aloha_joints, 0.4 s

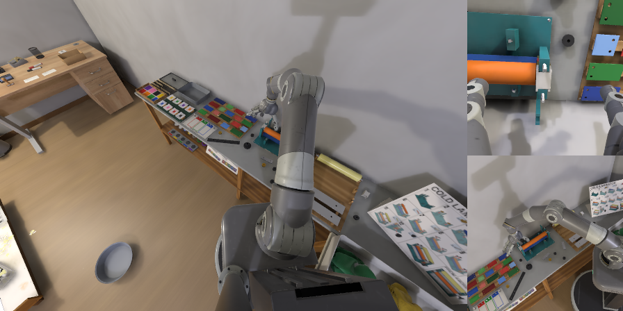R joints 15 57 7 69 -22 62 -71, 748 -124 136, 4 1 -100, 69 72 4, 152, tips 0 -90 176, 30 124 157, 0 88 179, -30 125 157. Torso joints 847. Base. Camera 10 151 897, 54 -5 -84, -8 -100 0
[0.253, 0.990, 0.117, 1.201, -0.385, 1.074, -1.234, 1.00, 0.000, -0.090, 0.176, 0.030, 0.124, 0.157, 0.000, 0.088, 0.179, -0.030, 0.125, 0.157, 0.847, 0.000, 0.000, 0.000]

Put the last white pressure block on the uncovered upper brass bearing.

[0.335, 0.898, 0.125, 1.340, -0.368, 1.020, -1.281, 0.79, 0.000, -0.074, 0.176, 0.030, 0.124, 0.157, 0.000, 0.068, 0.178, -0.030, 0.125, 0.157, 0.847, 0.000, 0.000, 0.000]
